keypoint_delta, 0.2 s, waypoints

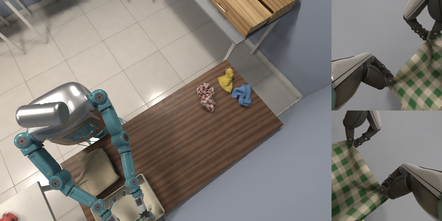R -254 1270 -387, 37 67 -65, 62 -69 -36, 0, tips 18 35 125, 21 52 126, 5 50 125. L -117 1273 -293, 38 72 -58, -30 69 66, 0, tips 14 -34 125, 22 -46 124, 7 -48 125. Base. Camera 1487, 0 96 29, 100 0 0

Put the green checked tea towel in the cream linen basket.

R501515499503495496497501500t500529487i497478490m500492495 L501513498500498498500498498t504470488i497515492m498508495 B500500500
